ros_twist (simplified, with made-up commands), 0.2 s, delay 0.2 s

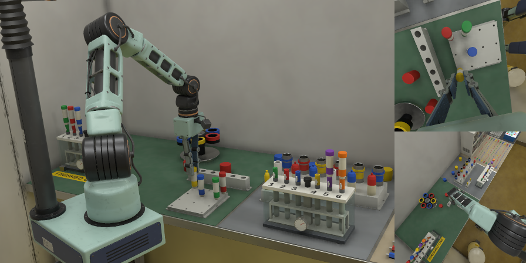R 475 220 950, -1 -1 -100, -96 -28 1, 20. Base. Camera -589 -1055 1640, 62 72 -32, 74 -67 -7

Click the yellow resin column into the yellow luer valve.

twist: {linear: {x: -0.001, y: -0.005, z: 0.100}, angular: {x: 0.00, y: 0.00, z: 0.00}}
gripper: {position: 0.000}
cmd_vel: {linear: {x: 0.000, y: 0.000}, angular: {z: 0.00}}
